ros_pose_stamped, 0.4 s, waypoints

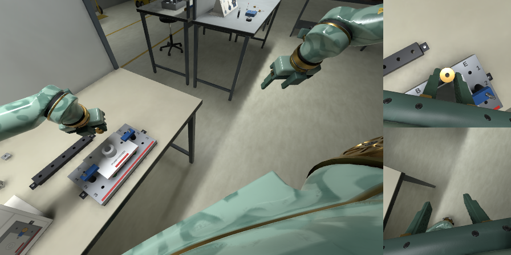R 375 -479 1071, 37 -14 -92, -39 -92 -1, 64. L 562 140 950, 35 -4 -94, -13 -99 -1, 28. Base. Camera 123 -33 1391, 53 -26 -80, -44 -90 0
right_pose: {position: {x: 0.3746, y: -0.4790, z: 1.0712}, orientation: {x: 0.959, y: -0.198, z: 0.199, w: 0.034}}
right_gripper: {position: 0.0638}
left_pose: {position: {x: 0.5617, y: 0.1404, z: 0.9503}, orientation: {x: 0.982, y: -0.067, z: 0.179, w: 0.006}}
left_gripper: {position: 0.0284}
base: {forward: 0.0000, left: 0.0000, turn_left: 0.000}

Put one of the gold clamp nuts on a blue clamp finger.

right_pose: {position: {x: 0.3744, y: -0.4789, z: 1.0713}, orientation: {x: 0.959, y: -0.198, z: 0.199, w: 0.034}}
left_pose: {position: {x: 0.5125, y: 0.0716, z: 0.9742}, orientation: {x: 0.965, y: -0.194, z: 0.174, w: 0.031}}
left_gripper: {position: 0.0000}
